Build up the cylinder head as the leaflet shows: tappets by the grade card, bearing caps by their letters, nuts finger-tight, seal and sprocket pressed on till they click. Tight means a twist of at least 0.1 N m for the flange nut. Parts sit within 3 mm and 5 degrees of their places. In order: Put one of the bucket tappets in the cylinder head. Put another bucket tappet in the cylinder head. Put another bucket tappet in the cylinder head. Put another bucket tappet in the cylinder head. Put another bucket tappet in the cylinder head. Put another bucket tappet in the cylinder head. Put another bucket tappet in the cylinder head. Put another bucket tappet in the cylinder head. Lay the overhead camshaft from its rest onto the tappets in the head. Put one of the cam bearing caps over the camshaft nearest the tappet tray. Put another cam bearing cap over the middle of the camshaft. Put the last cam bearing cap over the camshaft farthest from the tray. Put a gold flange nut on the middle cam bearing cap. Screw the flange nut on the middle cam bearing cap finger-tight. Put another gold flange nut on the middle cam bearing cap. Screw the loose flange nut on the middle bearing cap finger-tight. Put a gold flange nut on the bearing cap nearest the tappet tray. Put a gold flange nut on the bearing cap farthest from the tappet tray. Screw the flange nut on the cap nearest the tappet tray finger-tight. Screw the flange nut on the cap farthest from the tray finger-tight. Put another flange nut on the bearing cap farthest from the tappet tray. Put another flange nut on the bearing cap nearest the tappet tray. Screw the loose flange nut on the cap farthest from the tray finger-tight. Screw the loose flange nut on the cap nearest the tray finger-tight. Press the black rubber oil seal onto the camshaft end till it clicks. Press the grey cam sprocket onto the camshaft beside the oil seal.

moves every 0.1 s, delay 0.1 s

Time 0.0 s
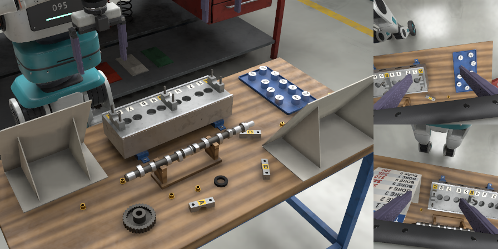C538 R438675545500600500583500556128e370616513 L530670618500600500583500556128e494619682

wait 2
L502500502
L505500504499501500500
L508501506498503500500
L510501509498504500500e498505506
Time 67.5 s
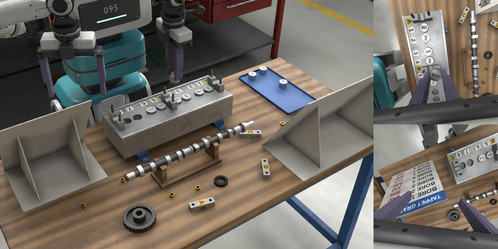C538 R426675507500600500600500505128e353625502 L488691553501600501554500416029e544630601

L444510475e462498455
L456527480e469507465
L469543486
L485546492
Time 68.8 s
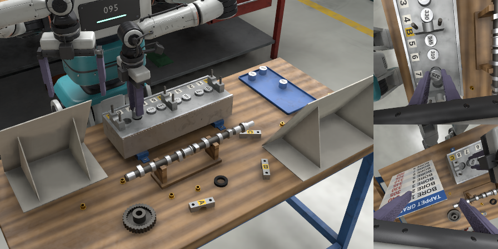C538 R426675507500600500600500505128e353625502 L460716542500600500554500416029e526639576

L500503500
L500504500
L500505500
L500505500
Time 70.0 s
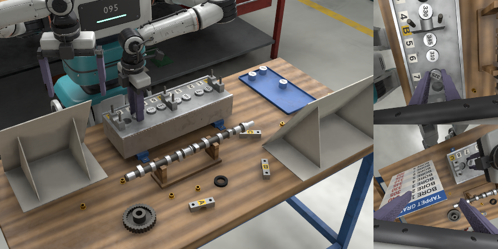C538 R426675507500600500600500505128e353625502 L460721541500600500554500416029e526642576

hold
hold
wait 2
L500491500
L500480500
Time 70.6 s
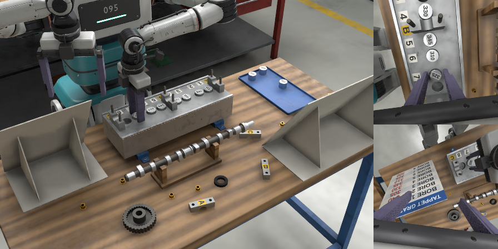C538 R426676507500600500600500505128e353625502 L460721541500600500554500416040e526642576

L503464501e502478506
L509451504
L526452511
L542463518
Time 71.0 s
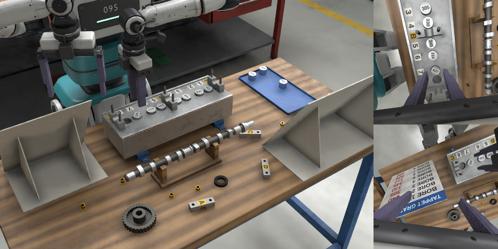C538 R426676507500600500600500505128e353625502 L463703543500600500554500416040e528634579

L554479523
L560493525e538503552
L562500526e535507556
L562501527e530511558
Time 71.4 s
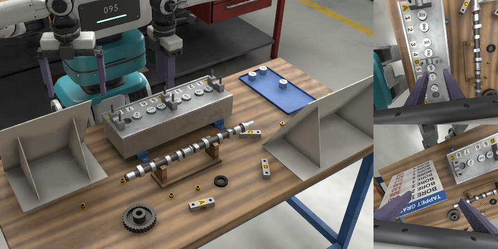C538 R426676507500600500600500505128e353625502 L487696552500600499554500416040e543632598

L562501527e524512559
L562501527
L562502528
L561504529
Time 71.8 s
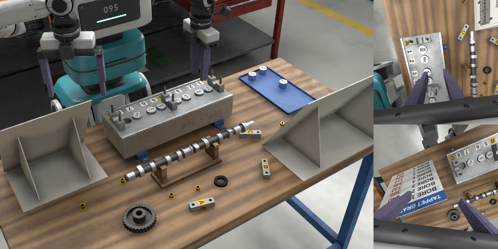C538 R426675507500600500600500505128e353625502 L513695564499600499554500416040e554637623

L557508534
L553513539
L546519545
L540524549
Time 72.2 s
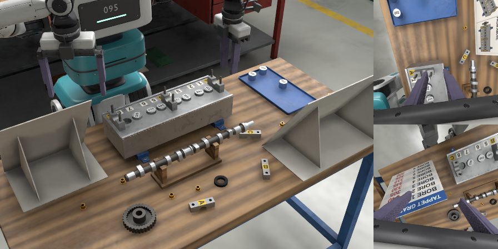C538 R426676507500600500600500505128e353625502 L537699579499600500554500416040e555644648

L535527551
L531529552
L529529553
Re501500500 L529528553e470511545
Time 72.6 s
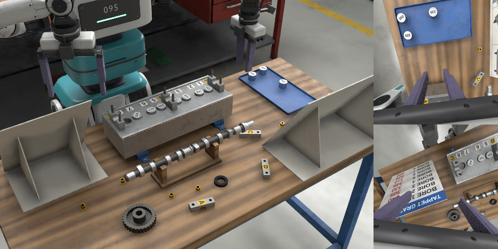C538 R426675507500600500600500505128e353625502 L552711601499600500554500416040e547651673

L530529553
L530529551
L529528552
L528527550
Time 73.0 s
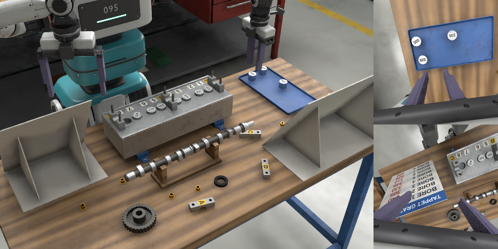C538 R426675507500600500600500505128e353625502 L565724624499600500554500416040e534654691

L524524544e482503515
L520519536e487505510
L514513524e492503506
L509508514e496500503
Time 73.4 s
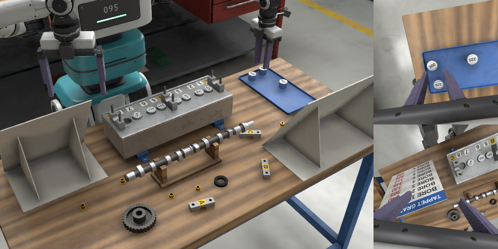C538 R426675507500600500600500505128e353625502 L575733642500600500555500416040e526655698

L504504507e499499501
hold
hold
hold
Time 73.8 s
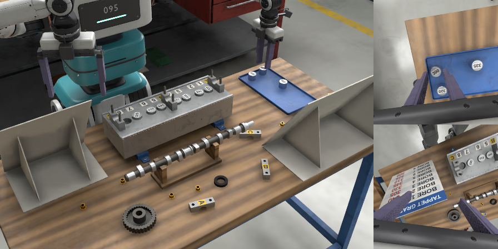C538 R426676507500600500600500505128e353625502 L576735645500600500554500416040e525655698

L501506500
L502512501
L502513501
L501511500500500500460
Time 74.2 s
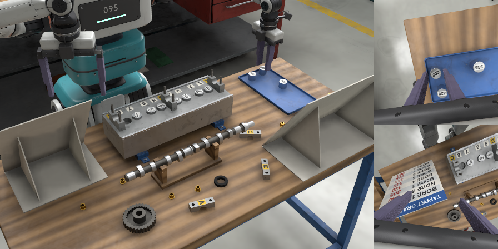C538 R426675507500600500600500505128e353625502 L577738645500600500555500416040e526655698

L500506500
hold
hold
hold
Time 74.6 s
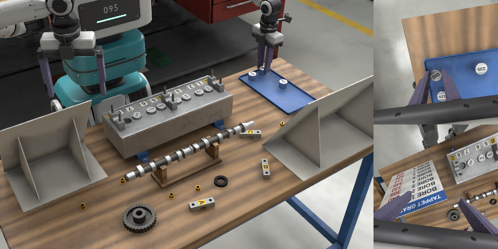C538 R426675507500600500600500505128e353625502 L577741645500600500554500416030e526655698

hold
R499500499500501500500 L500498500
R496500497500505500500 L500491500
R492500495500510500500 L500481500
R485500491500518500500 L500464499
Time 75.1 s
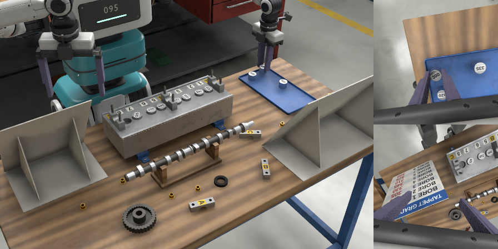C538 R425675506500600500600500499128e352625503 L577738645500600500554500416030e526655698

R479500487500525500500e480503507 L499448499e497502504
R478500486500526500500e480502508 L499438500e499503501
R481500488500522500500 L497436498e504502497
R487500491500515501500 L488440490e508492495
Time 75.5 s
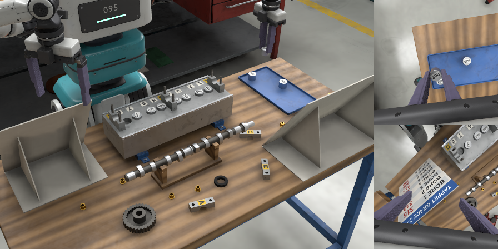C538 R416676501500600500594500465128e345627505 L576715645501600500555499416030e524655699

R492500494500509501500e498501502 L477448479e508481495
R496500497500505500500 L464466468e506476495
R498500500 L454484460e508479492
L450495456e513491489
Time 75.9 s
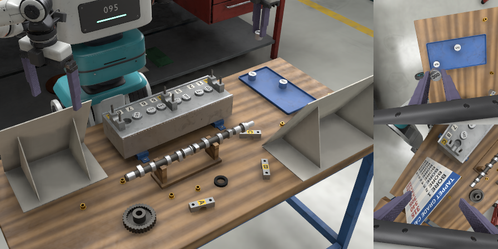C538 R413675499500600500588500453128e341628507 L565696634501600500554500416030e527649697

L449500455e521501481
L450500455e527503474
L449501455e533507465
L449501455
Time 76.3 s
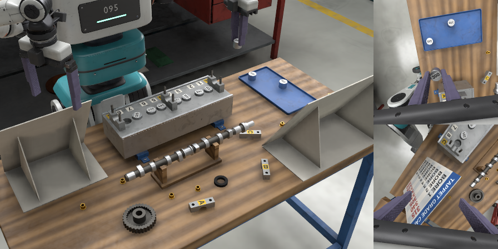C538 R413675499500600500588500453128e341628507 L543695615501600501554500416030e535647689

L449501455
L448501455
Re500500500 L448500455e529505421
L449500455e520502414
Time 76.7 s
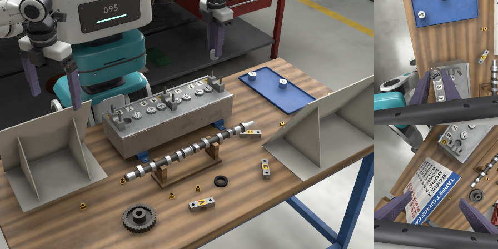C538 R413675499500600500589500453128e341628507 L521696596501600501554500416030e551651664

Re500500500 L448500455e509494414
L448500455e499485418
L448500455e490477424
L448500455e481479427
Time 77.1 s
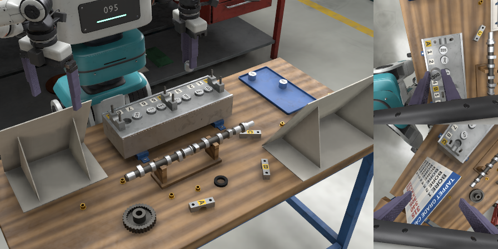C538 R413675499500600500589500453128e341628507 L500696577501600501554500416030e556648627

L449500455
L449500455
L448501455
L448501455
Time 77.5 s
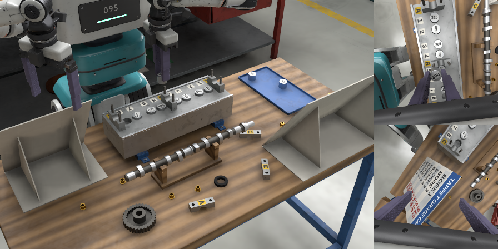C538 R413676499500600500589500453128e341628507 L478695558501600501554501416030e544642596

L449503456
L454515459e458501462
L461529465e463510470
L475538478e477516482
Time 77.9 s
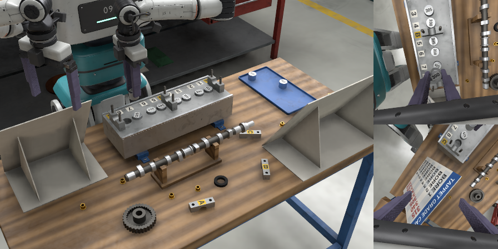C538 R413675499500600500589500453128e341628507 L457700541501600501554501416030e525641575

L488540490
L496532496
L499520499
L500509500
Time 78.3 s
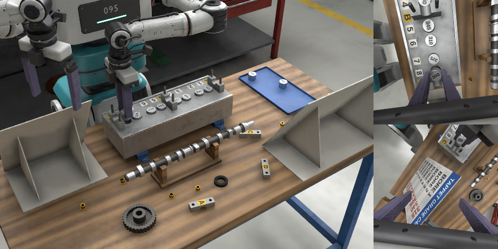C538 R413676499500600500589500454128e341628507 L452714536500600500554500416030e519648570

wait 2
L500500500
L500501500
L500503499
L500504499
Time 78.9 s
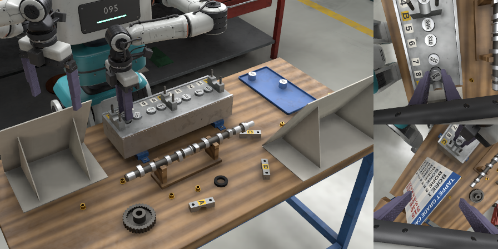C538 R413676499500600500589500454128e341628507 L452716536500600500554500416030e519649570

L500505500
L500505500
L500506500
L500505499
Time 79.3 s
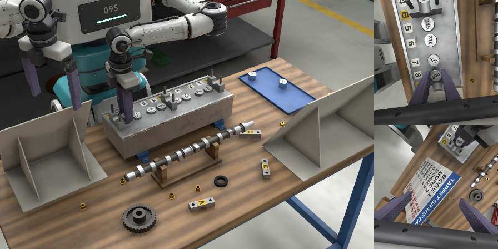C538 R413675499500600500589500454128e341628507 L453718536500600500554500416030e519650570

L500505499
L500505499
L500505499499500500510
hold
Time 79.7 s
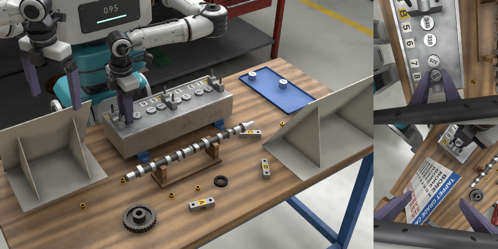C538 R413675499500600500589500453128e341628507 L453720536500600500554500416030e519651570

L500501499500500500500
hold
hold
L500500501
